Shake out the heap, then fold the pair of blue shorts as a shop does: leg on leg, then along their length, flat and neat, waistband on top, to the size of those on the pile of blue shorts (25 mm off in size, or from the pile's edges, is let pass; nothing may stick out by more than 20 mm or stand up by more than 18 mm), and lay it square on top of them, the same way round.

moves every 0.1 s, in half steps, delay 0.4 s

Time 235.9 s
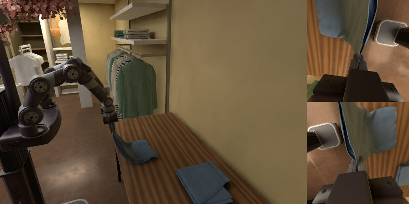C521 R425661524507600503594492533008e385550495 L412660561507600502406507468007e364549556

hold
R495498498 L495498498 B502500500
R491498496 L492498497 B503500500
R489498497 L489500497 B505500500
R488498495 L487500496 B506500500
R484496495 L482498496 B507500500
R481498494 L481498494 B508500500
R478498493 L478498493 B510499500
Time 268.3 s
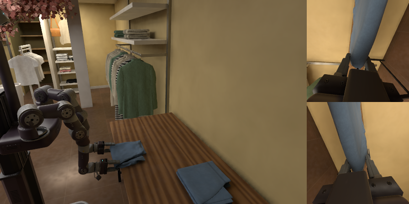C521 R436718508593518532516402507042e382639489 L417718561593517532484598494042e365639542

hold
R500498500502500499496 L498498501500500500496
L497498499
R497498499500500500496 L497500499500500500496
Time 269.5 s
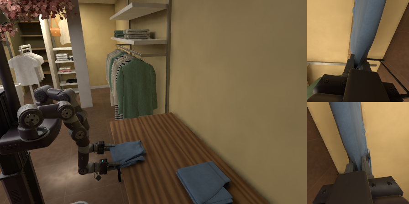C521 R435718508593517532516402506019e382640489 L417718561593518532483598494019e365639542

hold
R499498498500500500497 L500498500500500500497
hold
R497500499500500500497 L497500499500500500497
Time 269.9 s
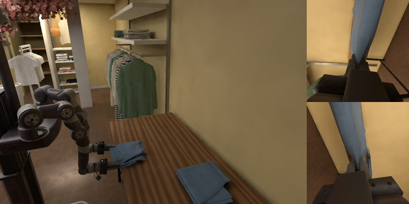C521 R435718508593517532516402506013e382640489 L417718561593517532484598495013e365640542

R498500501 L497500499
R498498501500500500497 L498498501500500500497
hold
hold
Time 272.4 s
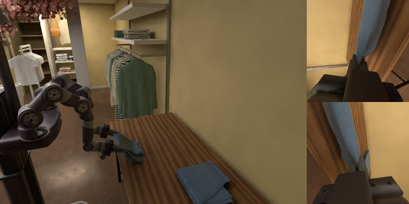C521 R445686511587538530536408513011e392597492 L426686564588538530464593488011e376598546

R539436514 L538436512
R538438512 L538436512
R538440512 L536438513
R536440513 L537442515
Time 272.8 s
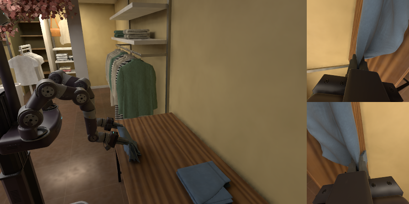C521 R454673514587541529538409514011e393583490 L435673567586540530462592487011e375583549

R536442513501500497500 L537442515499500498500
R538442512 L536442513501500497500
R539442514500500496500 L538442512501500497500
R538444512502500495500 L539444514500500496500
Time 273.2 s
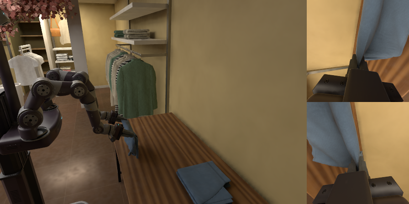C521 R462660517586541529539409513011e393572488 L443660570586540530462592487011e373572550

R537448510 L537448515502500495500
R523464506 L522466509
hold
hold
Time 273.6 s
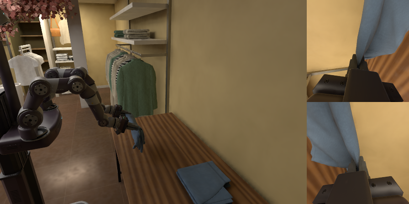C521 R470649520587539529537408513011e393565487 L451649573587539530463592487011e372565552

hold
hold
hold
R496498500
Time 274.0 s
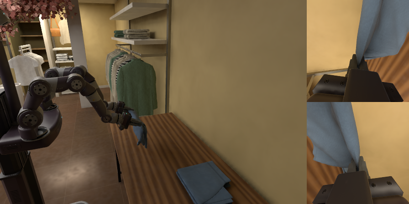C521 R475643521588538530536408513011e393562486 L456643575588537530465593487011e371562553

hold
hold
hold
hold
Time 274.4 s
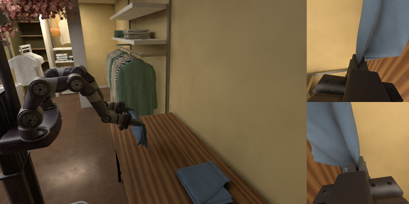C521 R475643521588538530536407513011e393562486 L456643575588537530465593487011e371562553

hold
hold
hold
hold
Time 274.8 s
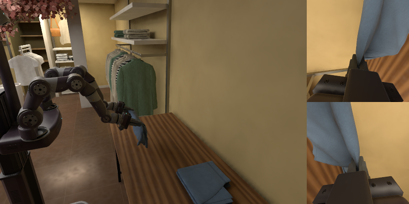C521 R474643521588538530536407513011e392562486 L456643575588537530465593487011e371562553

hold
hold
hold
hold
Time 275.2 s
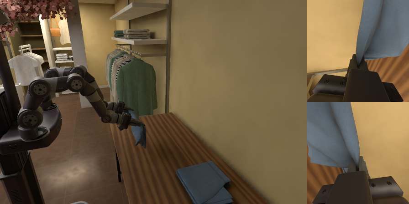C521 R474643521588538530536407513011e392562486 L456643575588537530465593487011e371562553

hold
hold
hold
hold
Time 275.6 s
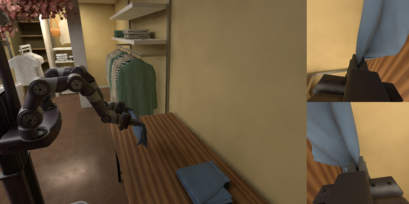C521 R474643521588538530536407513011e392562486 L456643575588537530465593487011e371562553

hold
hold
hold
hold
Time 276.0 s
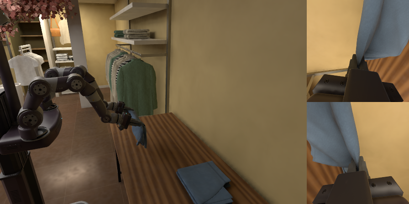C521 R474643521588538530536407513011e392562486 L456643575588537530465593487011e371562553

hold
hold
hold
hold
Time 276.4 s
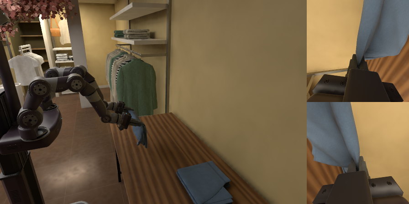C521 R474643521588538530536407513011e392562486 L456643575588537530465593487011e371562553

hold
hold
hold
hold
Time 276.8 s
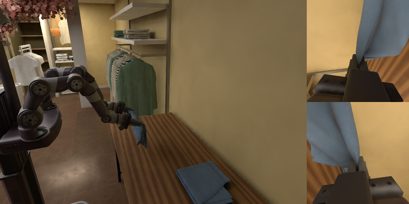C521 R474643521588538530536407513011e392562486 L456643575588537530465593487011e371562553

hold
hold
hold
hold
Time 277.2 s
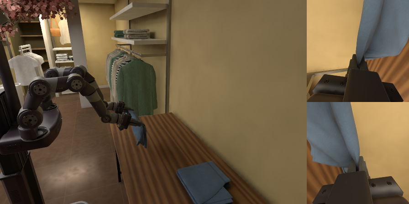C521 R474643521588538530536407513011e392562486 L456643575588537530465593487011e371562553

hold
hold
B501499500
B503495500
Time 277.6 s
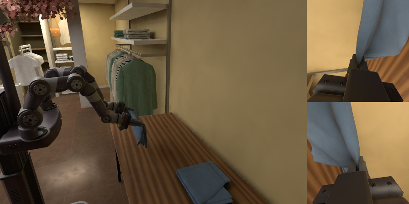C521 R474643521588538530536407513011e392562486 L456643575588537530465593487011e371562553

B507490500
B512483500
B517477500
B521470500
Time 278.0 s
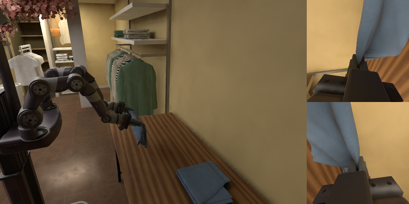C521 R474643521588538530536407513011e393562486 L456643575588537530465593487011e371562553

B525465500
B528460501
B531456501
B534451501
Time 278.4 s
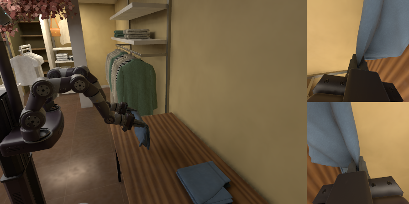C521 R482643516588538530536407513011e399562481 L464643569588537530465593487011e378562548

B537447500
B539445500
B541443500
R499498498 B542441501
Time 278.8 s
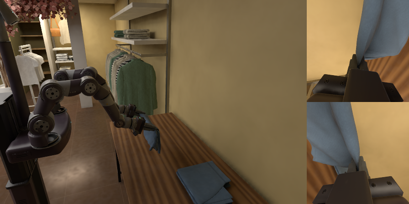C521 R503643502588538530536407513011e421562466 L484643556588537531465593487011e400562533

B542440501
B542440500
B542440500
B542441501
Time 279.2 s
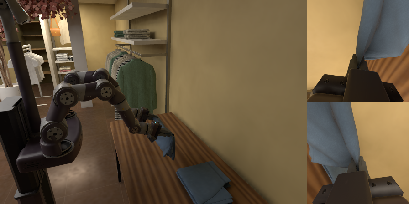C521 R527643486587538530536408513011e446562450 L509643539588537531465593487011e424562517

B540443501
B538446500
B536450500
B533453500
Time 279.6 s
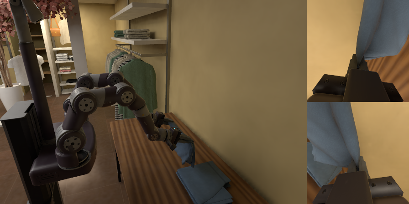C521 R550643470587538530536407513011e465562437 L531643524588537531465593487011e443562503

B530457500
B527462501
B523468501
B519474500
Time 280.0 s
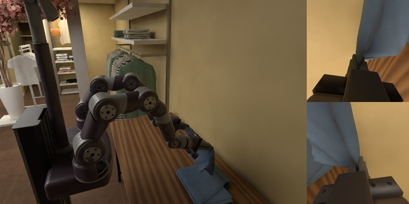C521 R573643455587538530536407513011e488562421 L554643508587537531465593487011e467562488

B514479500
B510485500
B506492500
hold
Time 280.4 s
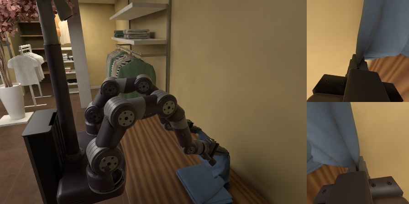C521 R590644444587538530536408513011e508562408 L571643497587537531465593487011e486562475

hold
hold
hold
hold
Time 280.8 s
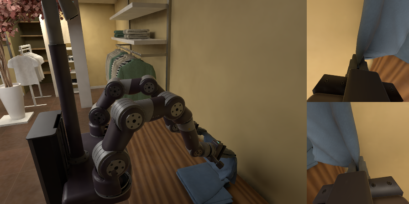C521 R594643441587538530536407513011e512562405 L575643494587537531465593487011e490562472

hold
hold
hold
hold
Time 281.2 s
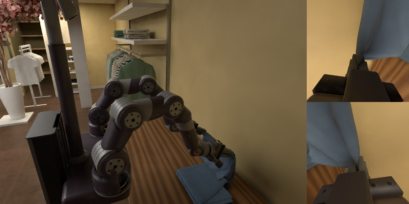C521 R593643441587538530536407513011e512562405 L574643495587537531465593487011e490562472

hold
hold
hold
hold
